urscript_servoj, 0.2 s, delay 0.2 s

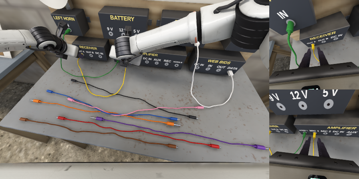R joints 103 0 -120 80 -118 56 -68, 627 42 82, 66 4 -75, -17 -96 -21, 29. L joints 102 47 -121 86 -119 41 -137, 683 327 82, 66 5 -75, -17 -96 -21, 29. Torso joints 320. Base. Head 0 54. Camera 143 0 480, 59 0 -81, 0 -100 0
servoj([1.7942, -0.0059, -2.1019, 1.3954, -2.0620, 0.9808, -1.1864]) # right
rq_move(196) # right
servoj([1.7796, 0.8286, -2.1078, 1.5010, -2.0687, 0.7184, -2.3854]) # left
rq_move(196) # left
set_torso([0.320])
set_base([0.000, 0.000, 0.0000])
set_head([-0.0015, 0.9358])

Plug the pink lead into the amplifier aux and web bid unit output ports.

servoj([1.8586, 0.0058, -2.0774, 1.6040, -2.0889, 1.0876, -1.0340]) # right
servoj([1.8792, 0.8907, -2.1217, 1.7795, -2.1677, 0.8704, -2.2020]) # left
set_base([0.000, 0.000, -0.0002])
